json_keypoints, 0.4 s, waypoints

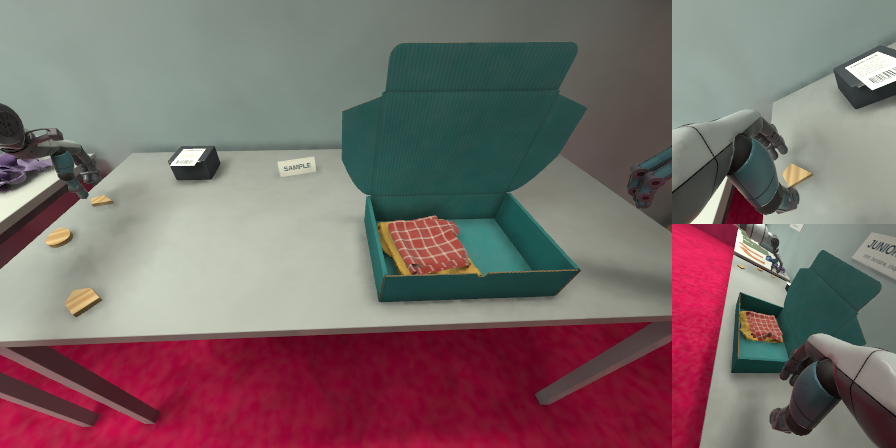R 565 -636 206, 0 0 -100, 58 81 0, 50, tips 21 23 153, 30 93 155, 6 93 154. L 938 642 75, 1 0 -100, -97 -22 -1, 59, tips 21 -18 153, 30 -98 155, 6 -98 155. Base. Head -5 42. Camera 247 -7 491, 74 -7 -67, -9 -100 0
{"right": {"points": [564.8, -635.5, 326.2, 544.1, -664.0, 206.2, 585.0, -607.2, 206.1], "thumb": [21.2, 22.7, 153.4], "index": [29.8, 93.2, 154.6], "middle": [5.8, 93.0, 154.3]}, "left": {"points": [937.6, 642.3, 194.9, 899.8, 633.6, 74.6, 977.2, 651.4, 75.2], "thumb": [21.0, -18.1, 153.1], "index": [30.0, -97.7, 154.6], "middle": [5.9, -98.1, 154.7]}, "base": [0.0, 0.0, 0.000], "head": [-0.089, 0.734]}

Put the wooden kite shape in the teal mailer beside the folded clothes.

{"right": {"points": [564.9, -635.4, 326.2, 544.2, -663.9, 206.2, 585.0, -607.1, 206.1], "thumb": [21.1, 22.8, 153.4], "index": [29.8, 93.1, 154.6]}, "left": {"points": [947.2, 646.3, 160.4, 913.3, 640.8, 39.3, 988.8, 653.4, 41.7], "thumb": [21.0, -19.1, 153.1], "index": [30.0, -97.3, 154.6], "middle": [5.9, -97.1, 154.7]}, "head": [-0.090, 0.732]}
